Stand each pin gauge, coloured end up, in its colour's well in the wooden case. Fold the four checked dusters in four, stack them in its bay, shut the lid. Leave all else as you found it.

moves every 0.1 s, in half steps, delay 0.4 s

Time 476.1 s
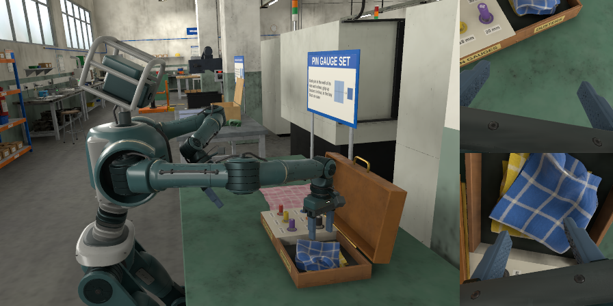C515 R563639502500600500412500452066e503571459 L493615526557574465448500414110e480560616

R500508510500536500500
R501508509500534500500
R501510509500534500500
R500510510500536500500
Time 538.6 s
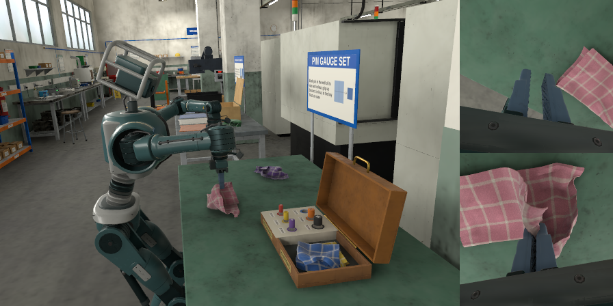C515 R484634605500600500515500401003e489564532 L476613676501600500548500412016e427562733

R504530475494498499500
R504530475
R504530475496500501500
R506530474494500499500
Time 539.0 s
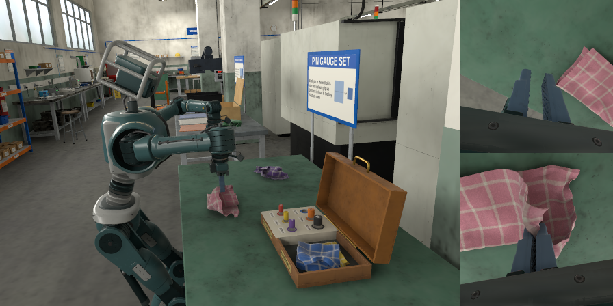C515 R485638601500600497515497401003e489565530 L476613676501600500548500412016e427562733

R507530475
R504530478497500500500
R503530481
R505530482
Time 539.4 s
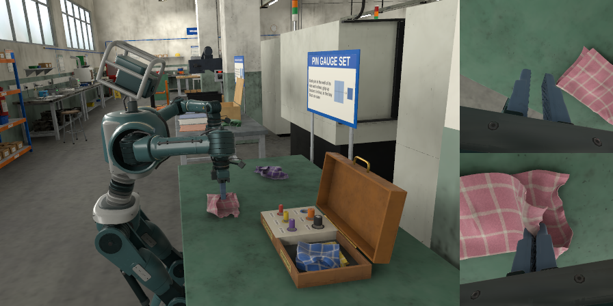C515 R486645596501600494516494401003e489568528 L476613676501600500548500412016e427562733

R506530481
R506530481
R506528484
R503518490
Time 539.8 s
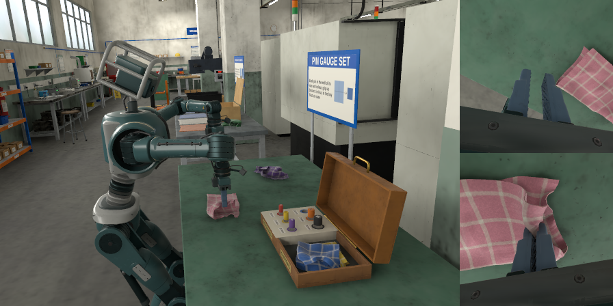C515 R487651592501600493516493402003e488571525 L476613676501600500548500412016e427562733

hold
hold
hold
R500500500500500500530
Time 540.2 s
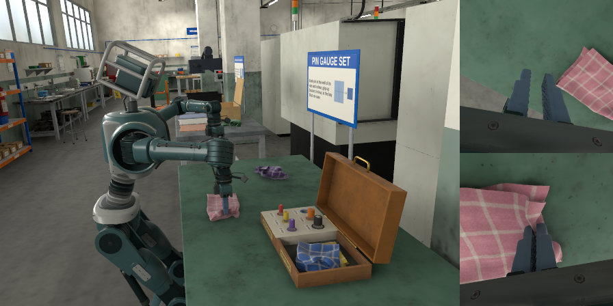C515 R488657588501600493516493402003e487574523 L476613676501600500548500412016e427562733

hold
hold
hold
hold
hold
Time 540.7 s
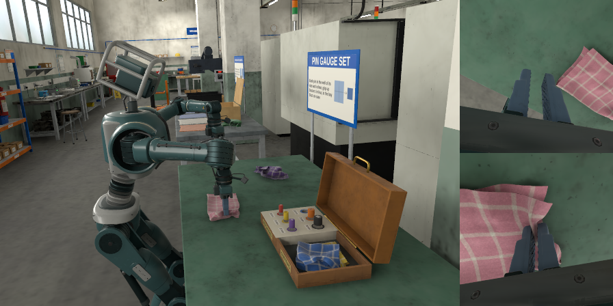C515 R488657588501600493516493402015e487574523 L476613676501600500548500412016e427562733

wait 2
R500478497504502499524
R501456494507502500500
R501444494510500500500
R499450496510500500500
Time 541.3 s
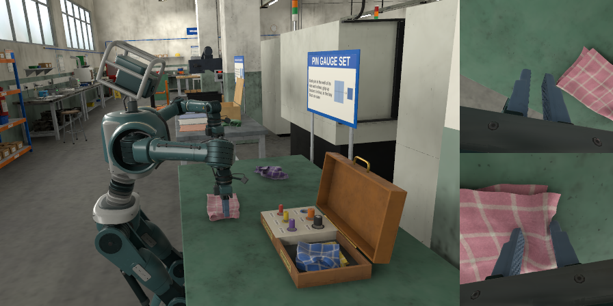C515 R488657588501600493516493402033e487574523 L476613676501600500548500412016e427562733

R500468497e491478484
Re498488497
hold
hold
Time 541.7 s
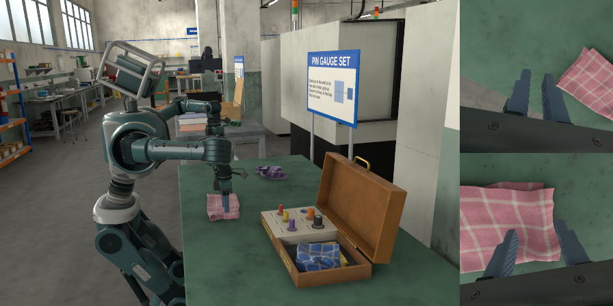C515 R488648587501600499515498401056e484569516 L476613676501600500548500412016e427562733

R492490537501500502500 L498500518501504502500
R483482573501500502497 L494500536501506502500
R478476591 L492500547498508501500
R478476591 L492500547498508501500
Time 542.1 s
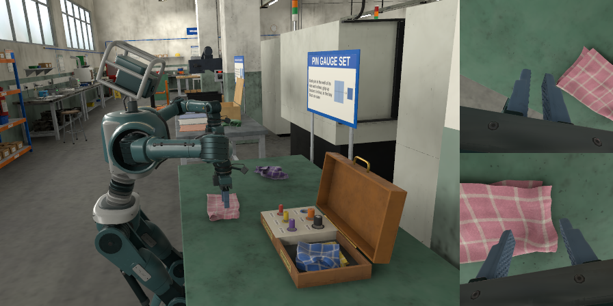C515 R488645587501600500515500401057e484568516 L476613676501600500548500412016e427562733

R480476590 L493498546500508500500
R481480589e511488590 L493500546500508500500
R480492594 L492500547501508502500
R483504597501500502500 L490500546501508502500
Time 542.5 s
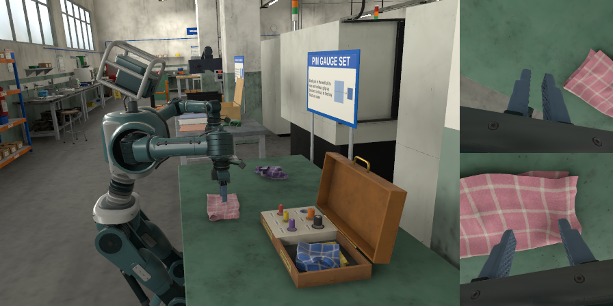C515 R485641602500600500515500401054e490567532 L475613683500600500544500410016e420564736

R483512597 L492500545500508500500
R483512597500500500500 L493500546500508500500
R481512599 L492500547500508500500
R484510592 L492500545500506500500
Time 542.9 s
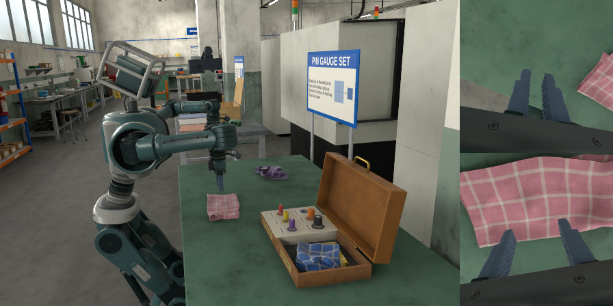C515 R481639621500600500515500401054e491566552 L474613693499600500538500408016e413566738

R490506558 L495500528500504500500
R498502521
hold
hold
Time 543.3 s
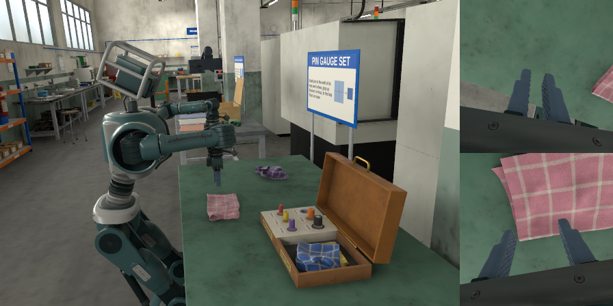C515 R478641642500600500515500401054e488570572 L472613703499600500533500406016e407568739

R511520492497504500500
R523540484496508498500
R528550481496508498500
R525548480494508499500
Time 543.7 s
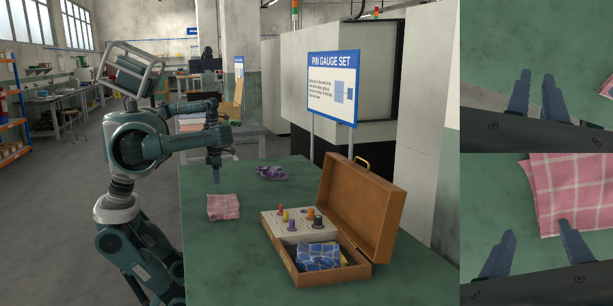C515 R477642647500600500515500401054e487571575 L472613705499600500532500405016e406568739

R516540489
R507534495
R502530499
R500528500
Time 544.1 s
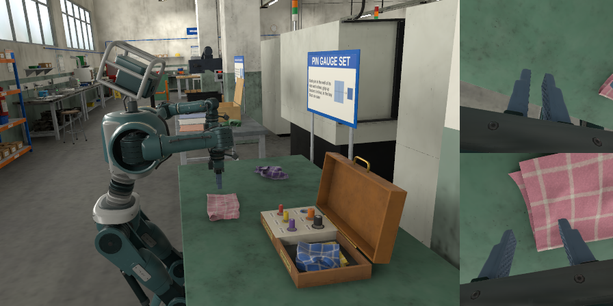C515 R482650644501600497510497401054e488575574 L472613705499600500532500405016e406568739

R498518501
hold
R500500500
hold
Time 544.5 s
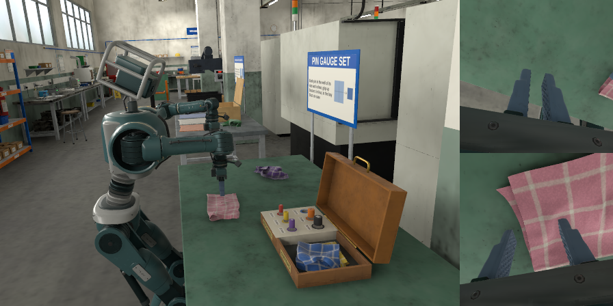C515 R483657643500600496509496400054e487579574 L472613705500600500532500405016e406568739

hold
R500502500
R500506500
R500508500
R500508500
R500506500
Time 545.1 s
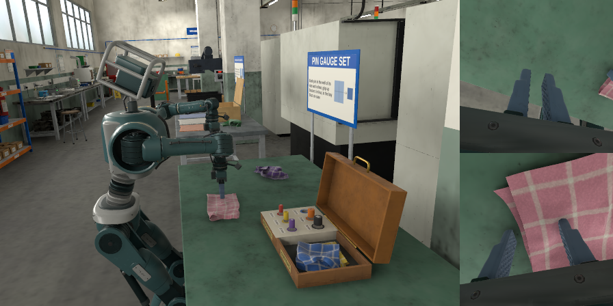C515 R483658643501600496509496400054e487579574 L472613705499600500532500405016e406568739

R500508500
hold
hold
hold
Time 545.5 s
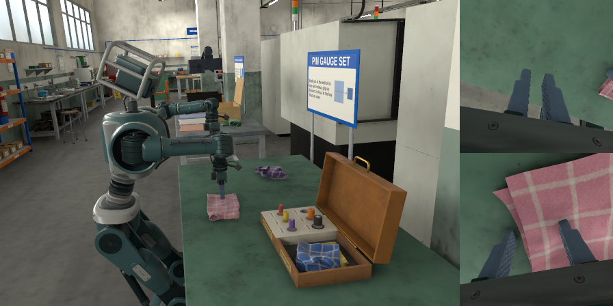C515 R483660643501600496509496400054e487580575 L472613705500600500532500405016e406568739

R500506500500500500460
R500506500500500500460
R499506498500500500460
R500506500500500500490
R500506500500500500490
R500506500500500500490
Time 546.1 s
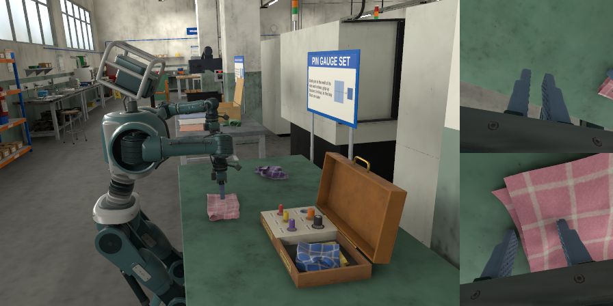C515 R483660643501600496509496400037e487580574 L472613705500600500532500405016e406568739

R500506500500500500490
R498506501501500502492
R498506501501500502492
R500506500500500500493
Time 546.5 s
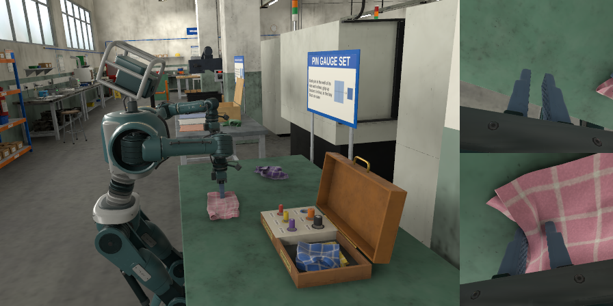C515 R483659643501600496509496400016e487580575 L472613705500600500532500405016e406568739

R500508500500500500493
R500508500500500500493
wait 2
R499506498
R497504500
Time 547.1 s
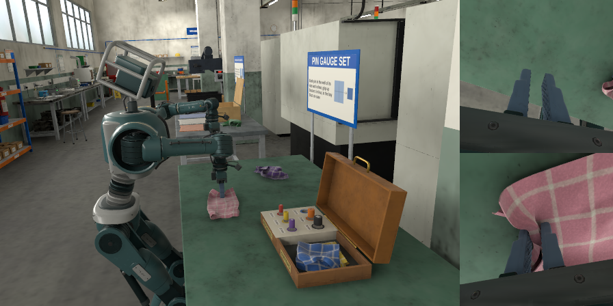C515 R483659643501600496508496400013e487580575 L472613705500600500532500405016e406568739

R497502500
R497500500
R499498498
R500494500
R500484497503500500500
R500474493
R500468490503500500500
R500468490503500500500
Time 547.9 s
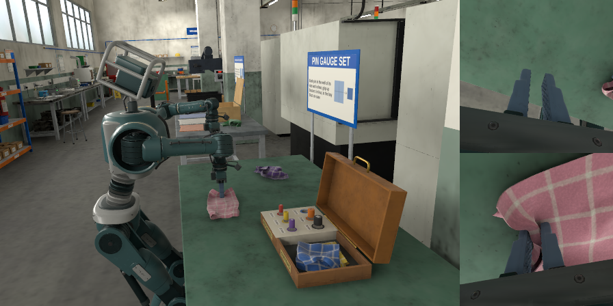C515 R483659643501600496509496400013e487580574 L472613705499600500532500405016e406568739

R500470490504500502500
R502470489504500502500
R502470486503500500500
R500472483
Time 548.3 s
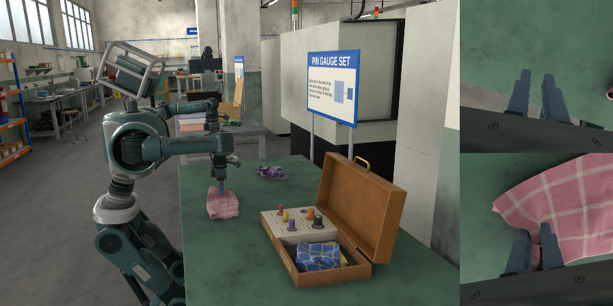C515 R483653641500600498509498400013e489576571 L472613705500600500532500405016e406568739

R501474480
R503474481500498500500
R501474480
R501474480
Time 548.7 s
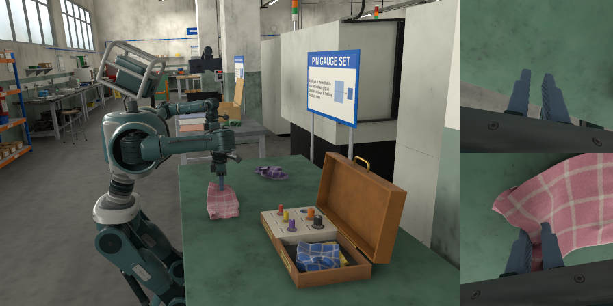C515 R483647639500600501509501400013e490573566 L472613705499600500532500405016e406568739

R501474480
R502476482
R502484489
hold
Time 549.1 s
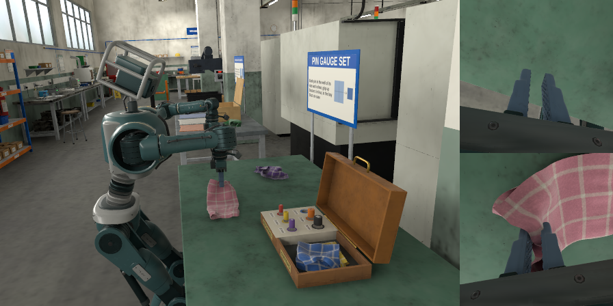C515 R483641634500600501509501400013e491569561 L472613705499600500532500405016e406568739

hold
hold
R500502500500498500500
hold
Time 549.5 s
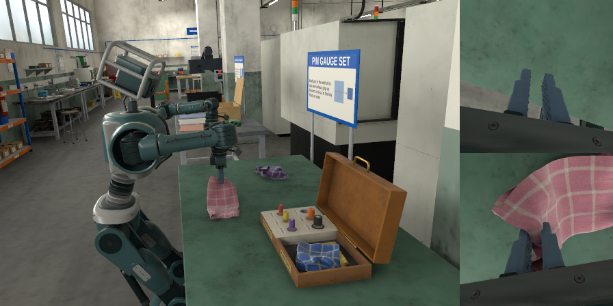C515 R483637631500600501509501400013e491567558 L472613705499600500532500405016e406568739

R501494494 L499500496500500500540
R501476480 L500500486500502500540
R503460466 L498500477500504500540
R504454461 L501500473500504500540
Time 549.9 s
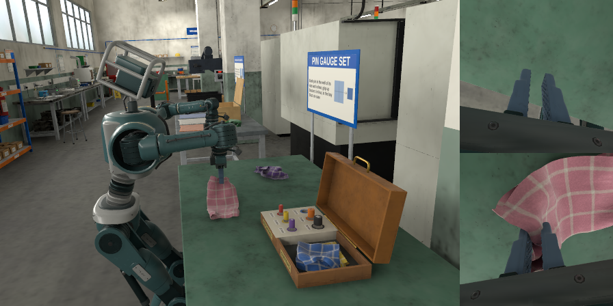C515 R483638631500600501510501401013e491567558 L472613705499600500532500405016e406568739

R501452460497498500500 L501500473502504499540e515492497
R502454462 L500500476502506499540e510486498
R502454462 L499500474500506500540e509488499
R502454462500498500500 L499500474500504500540e513498498
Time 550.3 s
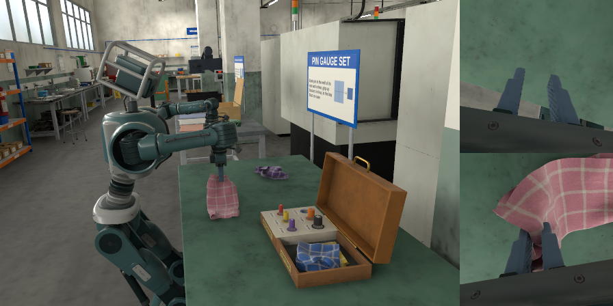C515 R484632627500600501510501401013e491563552 L472613702499600500530500405039e408568739

R502454462 L501500473500504500540e513496498
R504454461 L499502474500504500500e515496497
R503454459 L499500471500506500500
R502450457500498500500 L501496463500508500500
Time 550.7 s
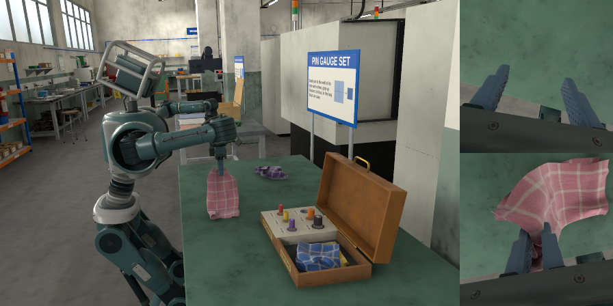C515 R484622618500600500511500401013e490558543 L472613696500600500527500404075e411566739

R501450456 L500494454500512500500
R501448456e482472457 L500494451500512500500
R501448456 L498494452500512500500
R501446456498498501500 L498494452498512501500
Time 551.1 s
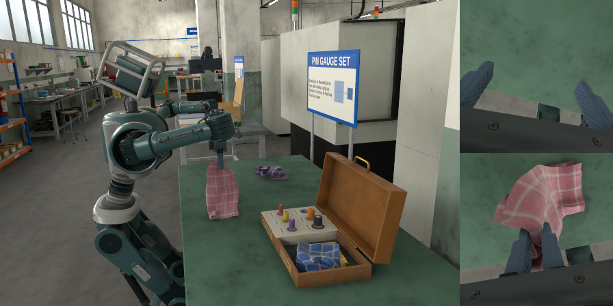C515 R485612610500600500512500401013e488553534 L471613690500600501523501403110e415565738

R501448456 L500496451498512501500
R501448456 L501496453500512500500
R501450456 L501496456499512496500
R502454457499498498500 L504498461498514487500
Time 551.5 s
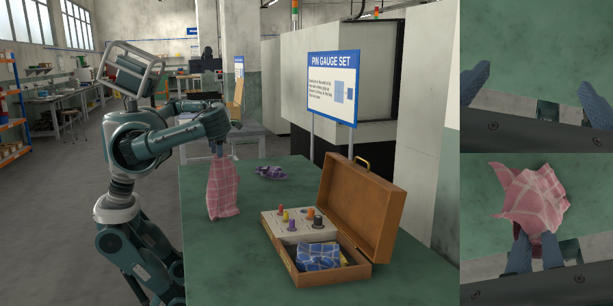C515 R484601601500600500513500401013e484549525 L471612680500600501514501401110e422562735

R500460458 L507500468498516480500
R501462460 L509502471498518477500
R501462460 L508502470500518476500
R502462457500498500500e475490468 L508502470500518476500
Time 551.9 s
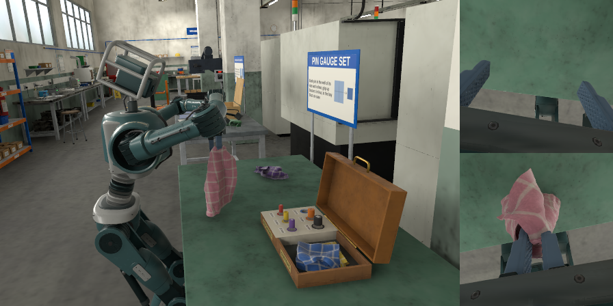C515 R485589590500600500514500401013e479546517 L471611669504600500504500400110e428561732

R502462457 L508500470498518477500e500496500
R500462458 L508500470498518477500e502496499
R500468466e478488479 L508500473498516480500e503498498
R502484482e485490489 L504502485
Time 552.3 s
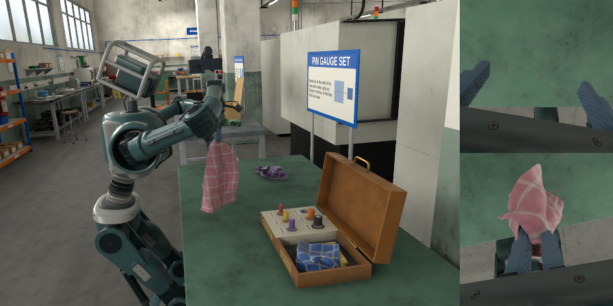C515 R485582583500600500515500401013e474544510 L473611664519598498492500400110e429561732

R501496494498500501500
L500500500
hold
hold
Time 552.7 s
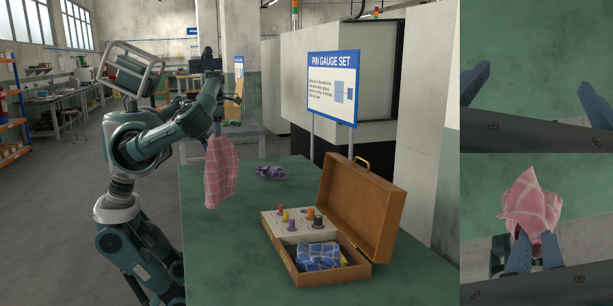C515 R485574574501600500515500401013e470543505 L474611658533594494480500402110e429561732

B500498500
B500494500
R500500500 B500489500
B500485500
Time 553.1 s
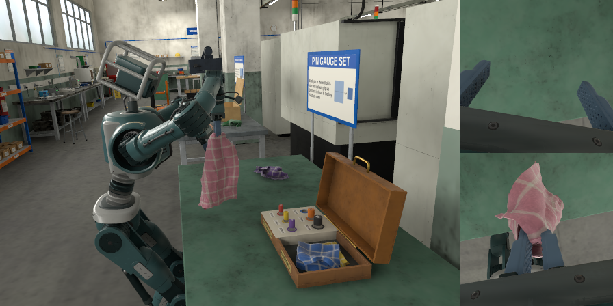C515 R485574574500600500515500401013e470542505 L474611658533594493480500402110e429561732

B500481501
B500477501
B500473501
B500470500
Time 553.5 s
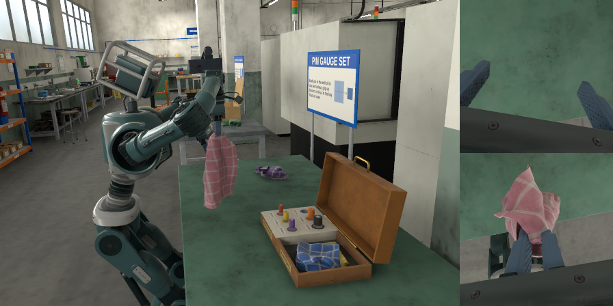C515 R485574571500600500516500401013e471542501 L474611655533594493480500402110e430561728

B500468501
B500466501
B501464501
B501462500
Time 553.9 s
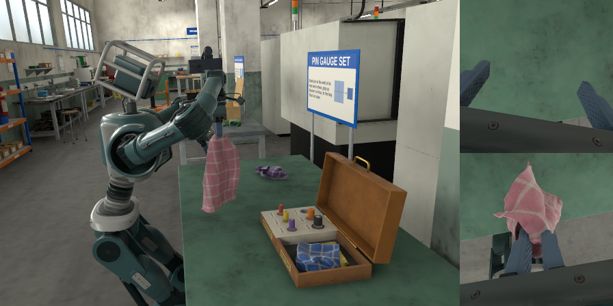C515 R487574562500600500516500401013e473542491 L476611645533594493481500402110e431561717

B500461501
B500461501
B500461501
B500462501
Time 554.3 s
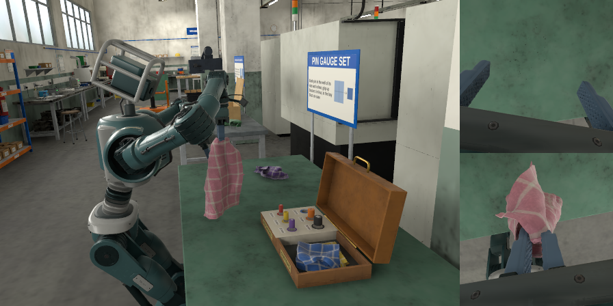C515 R489574547500600500516500401013e475542476 L478611631533594493481500402110e434561702

B500463501
B500464501
B500466501
B500468501
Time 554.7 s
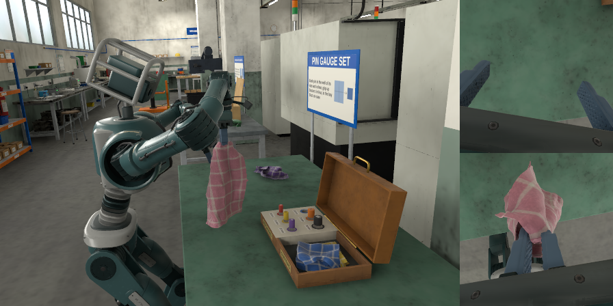C515 R492574529500600500516500401013e478542460 L481611612533594494481500402110e436561686

B500471500
B500474500
B501478500
B501482501
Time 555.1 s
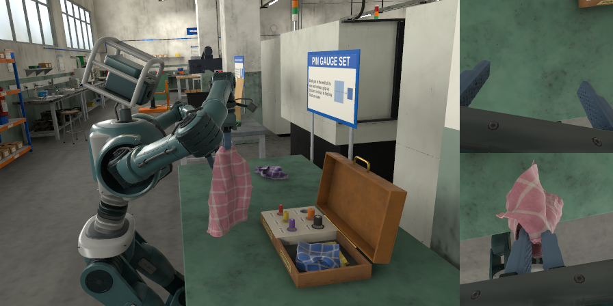C515 R494574516500600500516500401013e481542445 L483611600533594494482500402110e438561672

B500486501
B500490500
B500494500
hold
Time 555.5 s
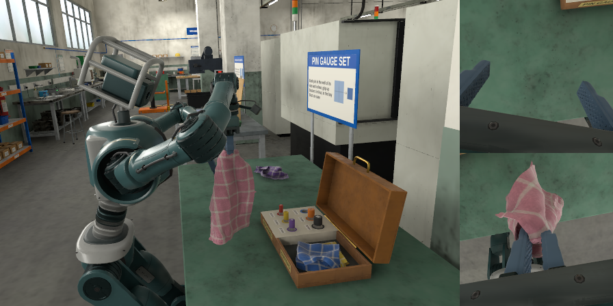C515 R496574506500600500517500401013e483542436 L485611589533594494482500402110e439561662

hold
hold
hold
hold
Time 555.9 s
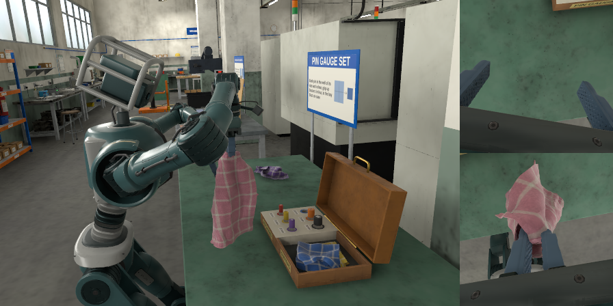C515 R497574502500600500517500401013e483542433 L485611586533594494482500402110e440561659

R523500494e496496498 L503502481498504497500
R544500489e492492496 L507502461497506492500
R555502484500502500500e496496498 L508502453499508491500
R555502484 L507504451497508492500
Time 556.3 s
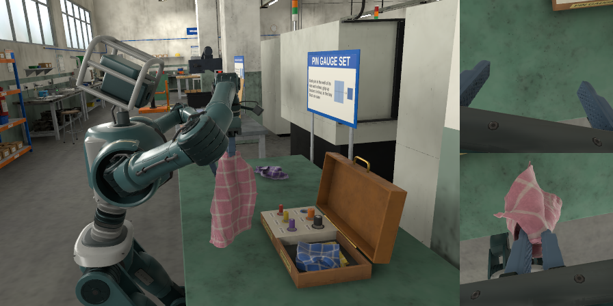C515 R497574503500600500517500401013e483542433 L485611586533594494482500402110e440561659

R553502485 L508504453497508492500
R554502487 L508504453497508492500
R554502487500502500500e502496506 L508502453496508491500
R554500487e497486507 L508502453496508491500
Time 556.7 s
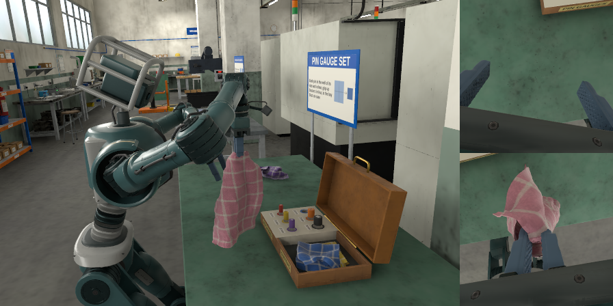C515 R506575500500600500516500401013e483542433 L486612578537592491477500403110e447560655

R551500486e500490507 L507502454496508491500
R553502485 L508502453497508492500
R553502485502502499500 L508504453497508492500
R554502487 L508502453496508491500
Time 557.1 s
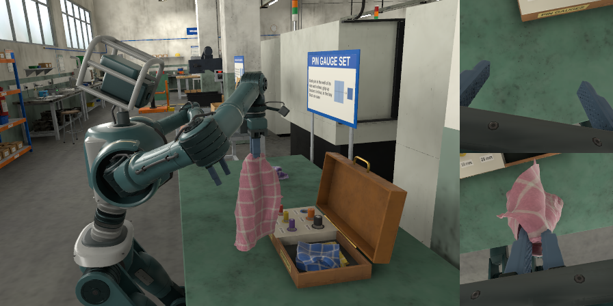C515 R517575497499600500515500401013e483542434 L488612568542590486472498404110e456559649

R554502487499502498500 L507502454496508491500
R554500487 L507502454497510492500
R553500485 L506504452497510492500
R553502485 L507504451499508491500
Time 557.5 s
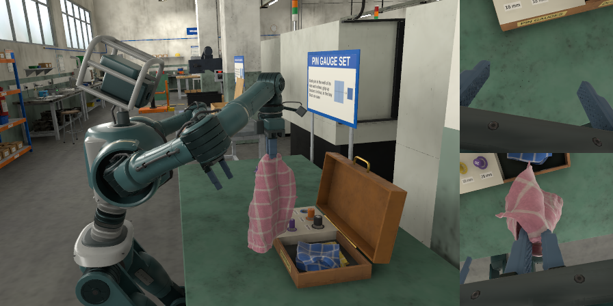C515 R529575493500600501514501401013e485542437 L489613557547586481465498406110e463559642

R553502485502502499500 L508502453498508490500e529498461
R554502487 L507502454496508491500e524496461
R554500487 L507502454496508491500e524502464
R552500488 L508502453497508492500
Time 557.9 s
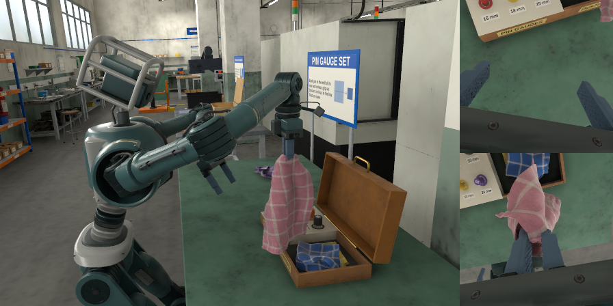C515 R539576490500600500514500401013e489543441 L490614548550583476460498408110e470560634

R554502487 L507502451497508492500
R554502487499502498500 L506502452497508492500
R553502485 L507502454497508492500
R550502487500502500500 L506502457497508492500
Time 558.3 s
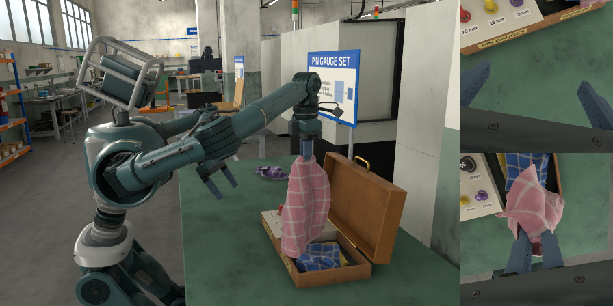C515 R552576487500600501513501401013e492544448 L492614537554579471454499411110e475560626

R531502493 L503502473497506495500
R512500496 L500500490
R500498497499500498500
hold
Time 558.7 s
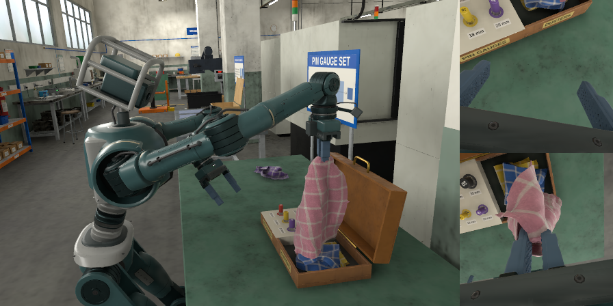C515 R562576484500600500512500401013e496545458 L493615528556576467450500414110e480562618

R500500500
hold
hold
hold
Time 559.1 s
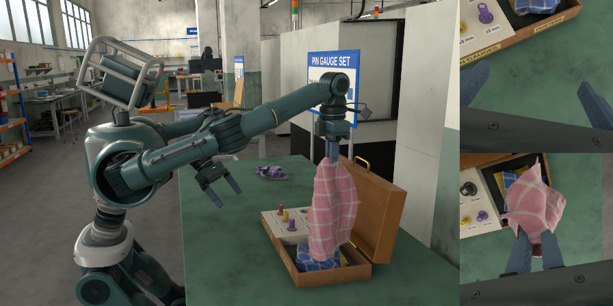C515 R564576483500600500512500401013e497545460 L493615526557574465448500415110e480562617

hold
hold
hold
hold
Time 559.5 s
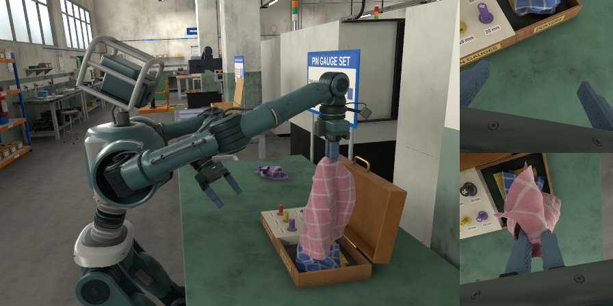C515 R564576483500600500512500401013e497545460 L493615526557574465448500415110e480562617

hold
hold
hold
hold
